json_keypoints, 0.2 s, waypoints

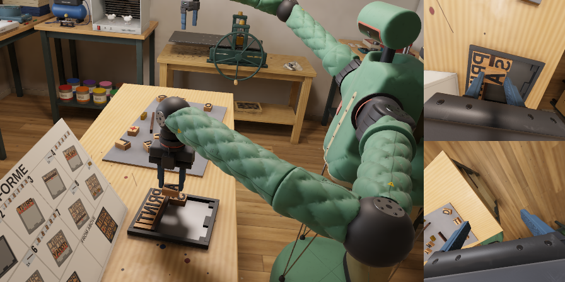R 856 -498 301, 0 0 -100, -22 -98 0, 110. L 656 508 79, 0 0 -100, -100 -1 0, 44. Base. Camera 455 1272 652, 12 -87 -48, -98 -18 8
{"right": {"points": [856.4, -497.7, 421.4, 870.5, -434.4, 301.3, 841.7, -561.2, 301.4]}, "left": {"points": [655.4, 508.0, 198.8, 624.0, 507.4, 78.6, 687.7, 508.2, 78.9]}, "base": [0.0, 0.0, 0.000]}

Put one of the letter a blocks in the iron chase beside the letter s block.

{"right": {"points": [857.1, -498.1, 420.7, 871.1, -434.7, 300.7, 842.3, -561.4, 300.7]}, "left": {"points": [640.9, 521.4, 188.2, 612.1, 521.0, 68.2, 669.8, 521.8, 68.3]}}
